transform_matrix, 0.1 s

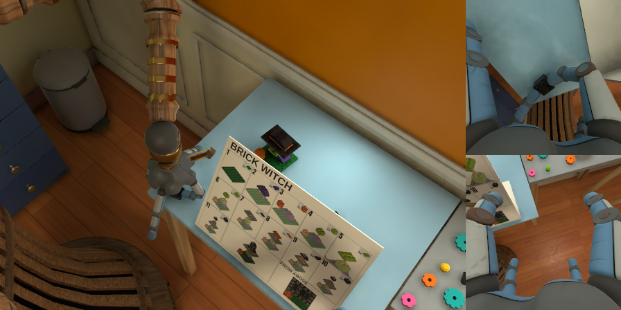R 645 -417 236, 49 9 -87, -36 -89 -29, 195, tips 0 -110 179, 109 0 179, 0 109 179, -109 0 179. L 416 139 10, 0 0 -100, 81 -59 0, 29, tips 0 25 163, 142 0 161, 0 -24 163, -146 0 158. Base. Camera 460 -470 1198, 10 50 -86, 97 -22 -2
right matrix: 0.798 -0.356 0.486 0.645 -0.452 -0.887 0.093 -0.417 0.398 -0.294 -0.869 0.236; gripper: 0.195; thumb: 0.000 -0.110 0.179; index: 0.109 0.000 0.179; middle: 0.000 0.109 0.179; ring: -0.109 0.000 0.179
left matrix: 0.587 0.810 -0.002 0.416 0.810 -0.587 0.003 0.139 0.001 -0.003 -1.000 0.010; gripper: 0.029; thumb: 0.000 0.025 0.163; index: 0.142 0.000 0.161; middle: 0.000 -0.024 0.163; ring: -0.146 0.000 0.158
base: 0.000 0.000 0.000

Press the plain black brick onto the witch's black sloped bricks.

right matrix: 0.798 -0.356 0.486 0.645 -0.452 -0.887 0.093 -0.417 0.397 -0.294 -0.869 0.236
left matrix: 0.587 0.810 -0.002 0.416 0.810 -0.587 0.003 0.140 0.001 -0.003 -1.000 0.019; gripper: 0.011; thumb: 0.000 0.010 0.152; index: 0.139 0.000 0.164; middle: 0.000 -0.002 0.146; ring: -0.138 0.000 0.164
